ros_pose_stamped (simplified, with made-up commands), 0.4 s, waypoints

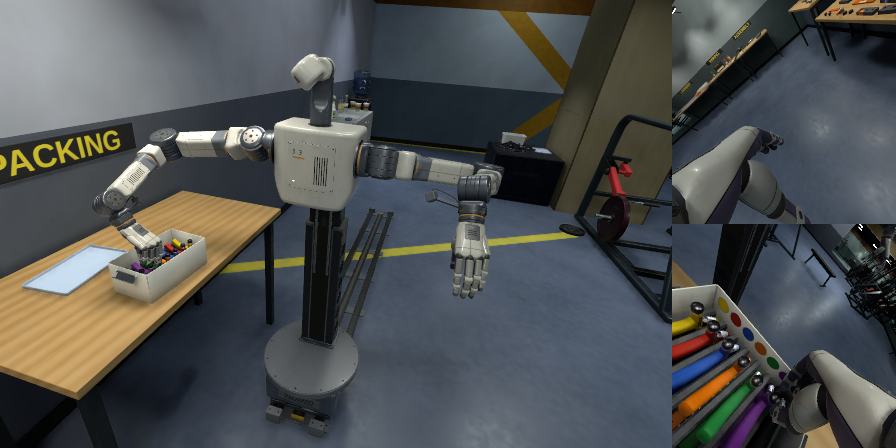R 395 -454 115, 5 -7 -100, -18 98 -8, 10, tips 15 29 125, 15 65 125, 7 42 72, -10 42 64, -22 39 57. L 400 480 303, 0 1 -100, -100 -8 0, 96, tips 15 12 123, 21 -106 124, 4 -106 125, -13 -107 122, -28 -104 102. Base. Camera 1159 358 767, -87 -22 -44, -28 96 7
right_pose: {position: {x: 0.3945, y: -0.4539, z: 0.1151}, orientation: {x: -0.090, y: 0.995, z: -0.038, w: 0.024}}
right_gripper: {position: 0.0101}
right_thumb: {thumb_x: 0.0153, thumb_y: 0.0285, thumb_z: 0.1245}
right_index: {index_x: 0.0153, index_y: 0.0651, index_z: 0.1251}
right_middle: {middle_x: 0.0066, middle_y: 0.0421, middle_z: 0.0718}
right_ring: {ring_x: -0.0099, ring_y: 0.0418, ring_z: 0.0638}
right_little: {little_x: -0.0217, little_y: 0.0392, little_z: 0.0573}
left_pose: {position: {x: 0.3997, y: 0.4801, z: 0.3028}, orientation: {x: -0.736, y: 0.677, z: 0.002, w: 0.003}}
left_gripper: {position: 0.0960}
left_thumb: {thumb_x: 0.0151, thumb_y: 0.0120, thumb_z: 0.1231}
left_index: {index_x: 0.0211, index_y: -0.1057, index_z: 0.1242}
left_middle: {middle_x: 0.0040, middle_y: -0.1062, middle_z: 0.1253}
left_ring: {ring_x: -0.0125, ring_y: -0.1069, ring_z: 0.1215}
left_little: {little_x: -0.0281, little_y: -0.1044, little_z: 0.1022}
base: {forward: 0.0000, left: 0.0000, turn_left: 0.000}

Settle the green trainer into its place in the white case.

right_pose: {position: {x: 0.3944, y: -0.4551, z: 0.1752}, orientation: {x: -0.090, y: 0.995, z: -0.035, w: 0.023}}
right_gripper: {position: 0.0099}
right_thumb: {thumb_x: 0.0153, thumb_y: 0.0286, thumb_z: 0.1245}
right_index: {index_x: 0.0151, index_y: 0.0649, index_z: 0.1250}
right_middle: {middle_x: 0.0066, middle_y: 0.0431, middle_z: 0.0738}
right_ring: {ring_x: -0.0099, ring_y: 0.0408, ring_z: 0.0648}
right_little: {little_x: -0.0207, little_y: 0.0392, little_z: 0.0593}
left_pose: {position: {x: 0.3995, y: 0.4804, z: 0.3027}, orientation: {x: -0.736, y: 0.677, z: 0.002, w: 0.003}}
